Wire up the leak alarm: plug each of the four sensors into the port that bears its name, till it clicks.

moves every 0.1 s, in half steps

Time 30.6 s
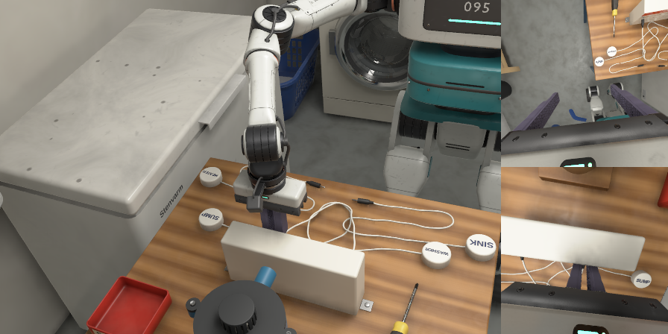C541 R483709423499600500409500541010e491628497 L614637423500600500409500542128e684583442

R488500474
hold
R489502475
hold
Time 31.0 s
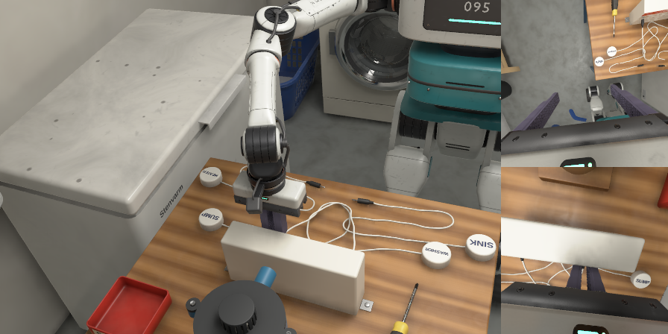C541 R483709423500600500409499541011e492628496 L614637423500600500409500542128e684583442

hold
R495500490493500502500
R500500500494500500500
R502500501
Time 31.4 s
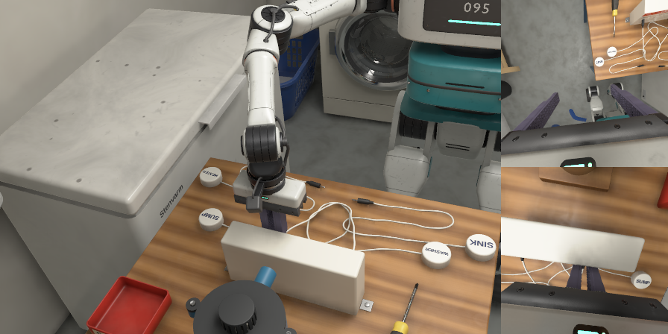C541 R483709423500600499409500541011e490628497 L613638422500600500409500542128e684584442

R502500501
hold
hold
R502500501500500500516
hold
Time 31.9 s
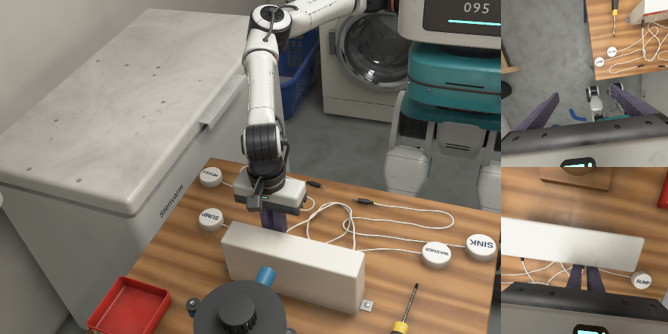C541 R483709423499600499409500541011e490628498 L613638422500600500409500542128e684583442

hold
hold
hold
hold
hold
